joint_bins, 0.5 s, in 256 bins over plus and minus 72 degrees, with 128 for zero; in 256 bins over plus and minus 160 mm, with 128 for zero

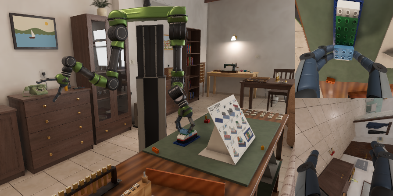R joints 44 8 120 0 -109 1, 468 -593 1135, 61 -60 -52, 37 -38 85, 126, tips 0 -75 146, 12 74 147, -12 74 147. L joints -2 -8 103 -34 -75 -119, 446 266 890, -2 -1 -100, 55 83 -2, 43, tips 0 29 144, 12 -30 146, -12 -31 146. Torso joints 761. Base. Camera 1692 222 1350, -97 -14 -20, -14 99 -3

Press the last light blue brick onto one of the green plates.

128 128 128 128 128 128 255 128 128 128 128 128 128 128 128 128 128 128 128 128 128 128 117 128 138 130 128 120 129 128 120 129 128 128 128 128
